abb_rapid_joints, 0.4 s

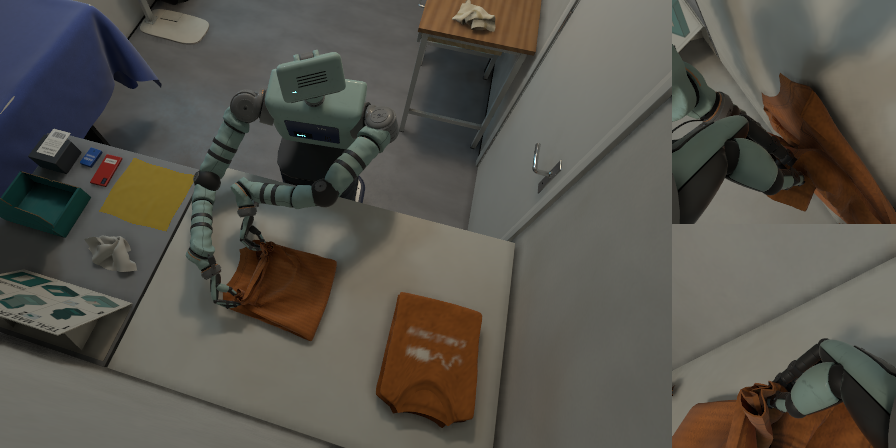R joints 58 35 -22 67 90 -46 70, 731 -129 61, 15 95 -28, 93 -23 -28, 0, tips 12 30 105, 18 42 106, 3 42 106. L joints 103 -3 -87 70 78 -134 77, 532 -105 59, 46 81 -37, -81 55 21, 2, tips 13 -27 105, 18 -41 105, 2 -41 106. Torso joints 153. Base. Camera 969 228 1315, -41 -7 -91, -18 98 1
T_ROB_R: MoveAbsJ [58.4,34.7,-21.5,66.8,89.6,-45.9,69.8], vmax, fine, tool0;
T_ROB_R: g_MoveTo 0.0;
T_ROB_R: Set_thumb [11.8,29.8,104.9];
T_ROB_R: Set_index [17.8,42.4,105.6];
T_ROB_R: Set_middle [3.5,42.4,106.1];
T_ROB_L: MoveAbsJ [103.0,-3.1,-87.0,70.4,78.3,-134.3,77.5], vmax, fine, tool0;
T_ROB_L: g_MoveTo 1.6;
T_ROB_L: Set_thumb [13.4,-27.0,105.5];
T_ROB_L: Set_index [17.8,-41.2,105.2];
T_ROB_L: Set_middle [1.5,-41.1,105.5];
Set_torso [152.6];
Set_base [0.0,0.0,0.0];

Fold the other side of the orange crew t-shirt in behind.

T_ROB_R: MoveAbsJ [58.2,34.7,-20.5,64.7,93.4,-47.5,66.2], vmax, fine, tool0;
T_ROB_R: Set_thumb [14.8,54.5,94.1];
T_ROB_R: Set_index [15.9,25.2,97.5];
T_ROB_R: Set_middle [4.0,33.7,101.4];
T_ROB_L: MoveAbsJ [102.5,-5.2,-87.6,67.6,76.8,-132.7,76.5], vmax, fine, tool0;
T_ROB_L: g_MoveTo 0.0;
T_ROB_L: Set_thumb [15.6,-54.2,94.4];
T_ROB_L: Set_index [15.2,-25.3,97.2];
T_ROB_L: Set_middle [3.8,-32.5,100.7];
Set_base [0.0,-0.1,0.0];
